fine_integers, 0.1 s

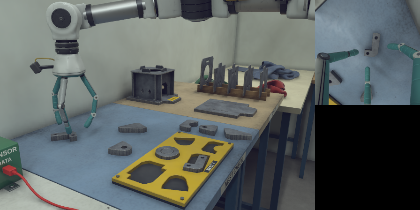R 700 -23 904, 0 0 -100, 36 -93 0, 76, tips 0 -33 199, 57 33 199, -29 17 200. Base. Camera 153 537 1185, 43 -86 -28, -89 -45 0
70044,-2286,90390,-30857,-5702,49,7566,0,-3347,19935,5678,3283,19913,-2904,1696,19971,0,0,0

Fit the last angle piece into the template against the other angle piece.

70141,-2056,89564,-30875,-5558,67,7529,0,-3331,19934,5658,3348,19899,-2879,1689,19966,-5,22,0
